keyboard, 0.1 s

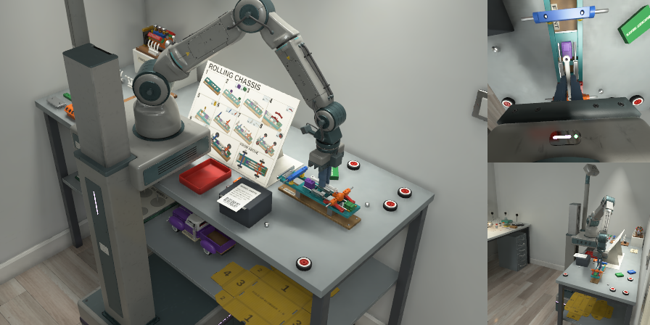R 242 1036 1401, 0 100 -1, 69 0 72, 7. Base. Camera 1134, 0 57 82, 100 0 0

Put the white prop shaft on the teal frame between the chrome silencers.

> f2 x1
